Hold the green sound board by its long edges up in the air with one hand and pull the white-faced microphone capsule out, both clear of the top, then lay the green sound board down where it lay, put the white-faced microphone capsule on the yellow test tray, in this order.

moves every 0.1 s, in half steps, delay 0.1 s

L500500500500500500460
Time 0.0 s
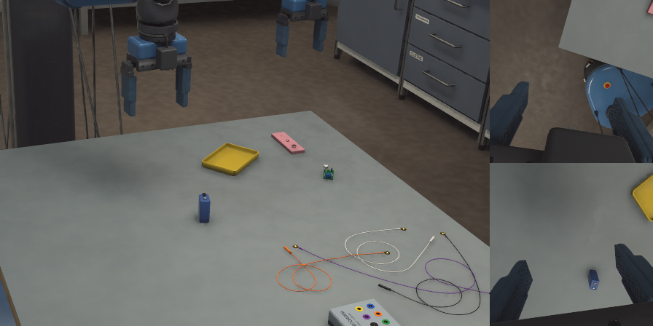C527 R470648588500600500584500554094e408600638 L543654699500600500416500446094e471619726

R498494501503506498500 L501496487499504498460
R500488503508514497500 L503490466499508498460
R498482504514520495500 L505486445498514497500
R498478504518526494500 L506482427497518495500
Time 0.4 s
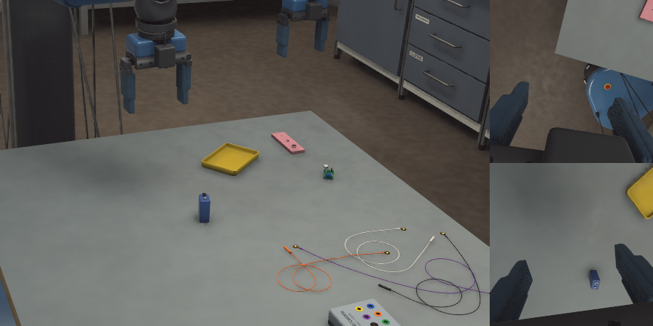C527 R470646589502600504588497548094e408600637 L543653695501600500414501450092e472618725

R498476501518530494500 L507478414497522495462
R498476501518530494500 L508476405498524497500
R499476506520528493500 L509476403498524497500
R499474506520528493500 L509474403498526497500
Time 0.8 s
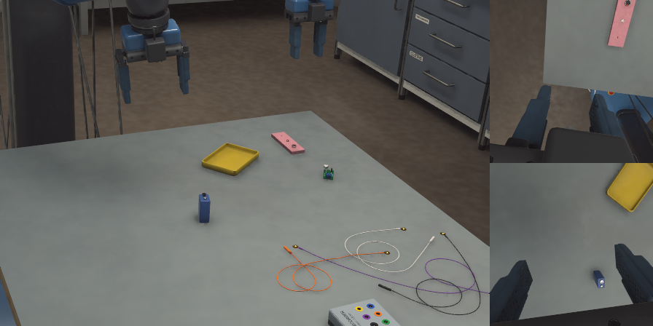C527 R470641589509598517596487527094e407598633 L545648675504600498406503465046e477616718

R500474503520530493500 L507474404499526498500
R500474503520530493500 L507474404500524500500
R500474503518528494500 L507476404500524500500
R500474503518528494500 L507476404500526500500
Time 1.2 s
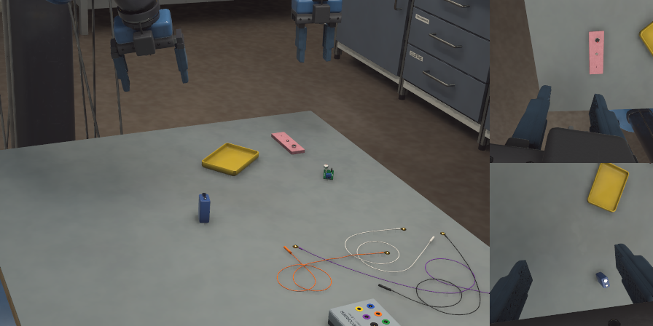C527 R470635590519594528598480502094e405598630 L547643654504600497401504483046e485611706

R500474503520530493500 L507474404501526502500
R498476504520530493500 L507474404503524500500
R500474503518528494500 L508476408503524500500
R500474503520528493500 L505476415502522503500
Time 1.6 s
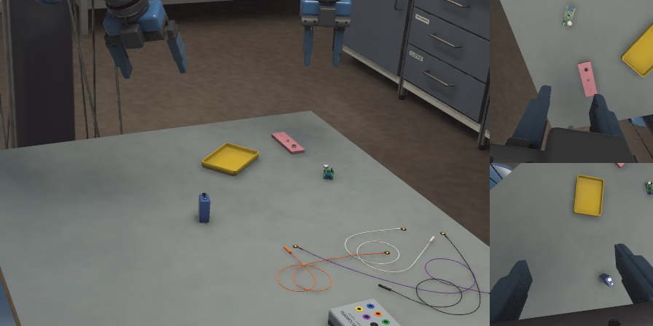C527 R470630591530589535595477477094e402598629 L548638632503600498400503503046e493601692

R501476502518526494500 L505478428502518503500
R501480502515524497500 L504484443501516502500
R500486503510516497500 L502490464500510503500
hold
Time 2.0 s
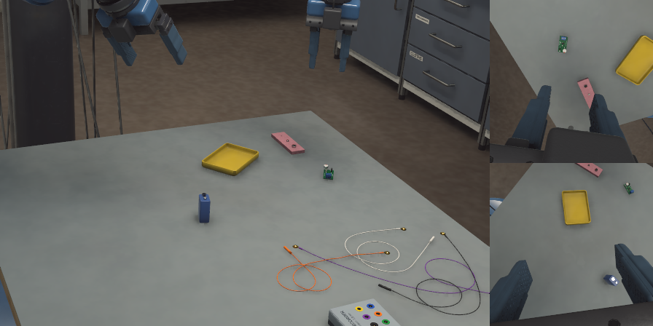C527 R470625591540583539587478457094e399599628 L549634618500600500401500516046e498589679

hold
hold
hold
R500502500 L500502500
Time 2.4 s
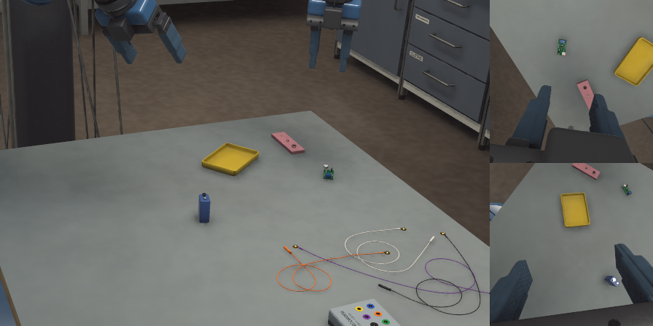C527 R470624591541582540587478456094e399600628 L549633617500600500401500517046e499587678

R499512498e500514500 L500512500e500512500
R500526500e500528500 L500526500e500528500
R500536500e500540500 L500536500e500538500
R500544500e498544501 L500544500e500542500
